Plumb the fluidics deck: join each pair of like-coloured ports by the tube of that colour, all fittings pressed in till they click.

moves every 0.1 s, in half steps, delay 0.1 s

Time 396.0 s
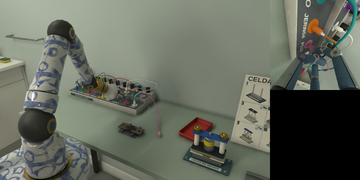C525 R479643528563562547550421537009t500521618i508503642m493505641e430536456

R500514500
hold
Rt500500501
hold
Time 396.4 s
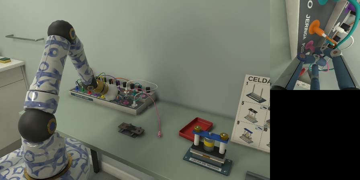C525 R479644528563562547550422537009t500521617i508503642m493504641e430537456

Rt500500502
hold
hold
R500516497
R498522496
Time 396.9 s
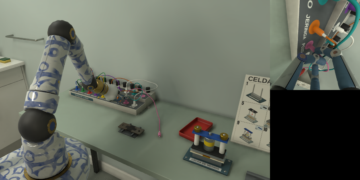C525 R479644528563562547550421537009t500521619i508503642m493504641e430537456

R495528496
R494532495
hold
R498526499t500500499
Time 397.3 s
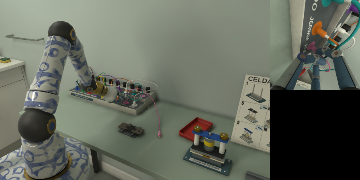C525 R478646527563561548549421536015t500522619i507510643m493511642e430538457

hold
Rt500500501
R500520500
R503510502
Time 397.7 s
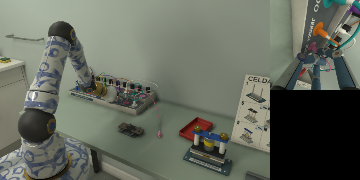C525 R477646527564561548549421536016t500522619i507510643m493511642e430538457

R506496505
R508488506
R508484506
R503486502i484494489
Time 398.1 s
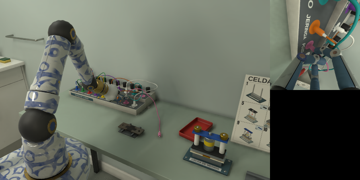C525 R479643529562563547550422537008t500522620i506500641m492500641e431536455

R501492498i484498490m517497489
Ri484501491m517500490
hold
hold
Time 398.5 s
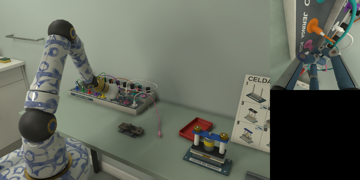C525 R479643529562563547550422538008t500522619i507498641m493498640e431536455

Ri506504502m496503501
Ri512507501m488507500
R498496499t500500498i510506499m490506499
Ri513509502m486509503
